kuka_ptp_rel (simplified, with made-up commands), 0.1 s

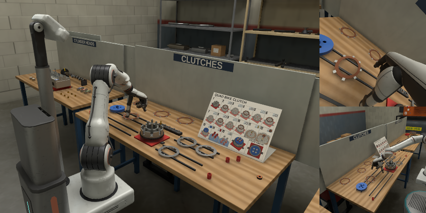R joints -45 23 89 -49 52 49, 596 425 86, 0 -1 -100, 100 4 0, 91, tips 21 -10 177, 21 143 178, 9 62 105, -14 57 94, -30 55 85. Torso joints 389. Base. Camera -373 -885 755, 63 69 -36, 75 -67 2

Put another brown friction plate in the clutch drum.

PTP_REL {A1 -1.27, A2 4.14, A3 -5.32, A4 -1.10, A5 2.98, A6 1.12}
GRIP(90.9)
